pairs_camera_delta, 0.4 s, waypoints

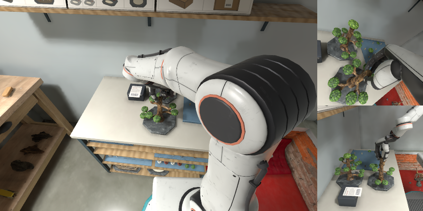R 7 -43 778, 0 65 76, 78 -47 41, 19, tips 21 46 177, 34 86 179, 9 87 178, -14 57 94, -30 55 84. Base. Camera 786, 0 -65 -76

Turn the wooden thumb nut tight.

position x=+0 y=-1 z=+1 rotation rx=+0.0 ry=+26.6 rz=+30.9 grip=-16 thumb thumb_x=+0 thumb_y=+7 thumb_z=-2 index index_x=-1 index_y=-6 index_z=-2 middle middle_x=+0 middle_y=-2 middle_z=+0 ring ring_x=+0 ring_y=+0 ring_z=-2 little little_x=+0 little_y=+0 little_z=-3 | base forward=+0 left=+0 turn_left=+0.0
